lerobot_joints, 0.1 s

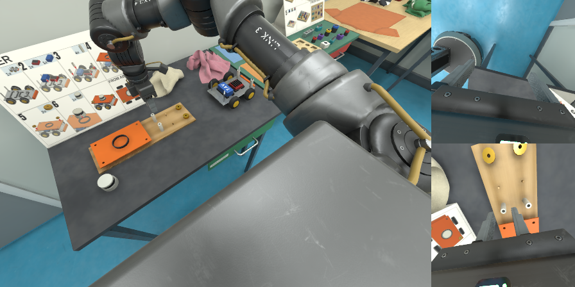R joints 105 5 -118 68 -71 23 62, 618 -109 871, 0 0 -100, -100 -2 0, 34. L joints 135 52 -132 116 -75 21 -118, 450 401 962, 0 0 -100, 100 9 0, 110. Torso joints 643. Base. Head -36 58. Camera 106 -40 1324, 43 -31 -84, -58 -81 0
{"right_j1.pos": 104.5, "right_j2.pos": 4.9, "right_j3.pos": -117.7, "right_j4.pos": 67.8, "right_j5.pos": -70.9, "right_j6.pos": 23.2, "right_j7.pos": 62.0, "right_grip.pos": 31, "left_j1.pos": 134.8, "left_j2.pos": 52.1, "left_j3.pos": -132.3, "left_j4.pos": 116.2, "left_j5.pos": -74.5, "left_j6.pos": 21.2, "left_j7.pos": -117.9, "left_grip.pos": 100, "t1.pos": 642.5, "forward.pos": 0.0, "left.pos": 0.0, "turn_left.pos": 0.0, "pan.pos": -35.8, "tilt.pos": 57.6}

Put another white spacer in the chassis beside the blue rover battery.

{"right_j1.pos": 101.6, "right_j2.pos": 3.6, "right_j3.pos": -117.8, "right_j4.pos": 66.6, "right_j5.pos": -69.3, "right_j6.pos": 21.1, "right_j7.pos": 62.8, "right_grip.pos": 31, "left_j1.pos": 134.8, "left_j2.pos": 52.1, "left_j3.pos": -132.2, "left_j4.pos": 116.2, "left_j5.pos": -74.5, "left_j6.pos": 21.2, "left_j7.pos": -117.9, "left_grip.pos": 100, "t1.pos": 642.5, "forward.pos": 0.0, "left.pos": 0.0, "turn_left.pos": 0.0, "pan.pos": -35.8, "tilt.pos": 57.6}
